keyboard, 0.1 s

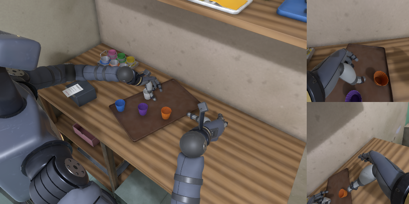R 207 596 517, -11 47 88, 99 14 6, 96, tips 15 -12 123, 21 106 124, 4 106 125, -13 107 122, -28 104 102. L 46 766 808, 48 84 -23, -44 0 -90, 40, tips 15 -9 125, 15 -85 126, 6 -44 74, -10 -40 66, -21 -39 59. Base. Camera 863, 2 71 70, 100 -3 0

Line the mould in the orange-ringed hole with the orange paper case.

L> d10 s16 e2 x1
